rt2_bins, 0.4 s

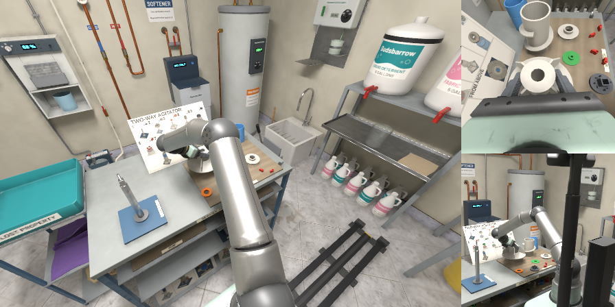R 698 -163 131, 16 -75 -65, -98 -20 0, 68. Base. Camera 5 104 736, 64 -41 -65, -54 -84 0

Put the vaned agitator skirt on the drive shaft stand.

0 113 153 196 128 128 201 122 128 128 128
